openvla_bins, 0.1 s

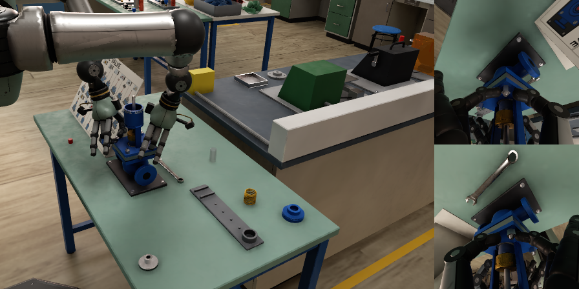R -206 0 1277, -41 79 45, 1 50 -87, 21, tips 0 -18 129, 23 103 129, 0 21 132, -23 101 130. L -313 -14 1288, 25 88 40, 30 -47 83, 17, tips 0 19 129, 23 -102 129, 0 -16 131, -23 -103 129. Base. Camera 778, 7 -86 -50

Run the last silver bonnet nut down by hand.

129 132 120 128 128 128 32 128 128 128 128 128 128 128 128 128 128 128 128 128 128 128 128 128 128 35 128 128 128 128 128 128 128 128 128 128 128 128 128 128 128
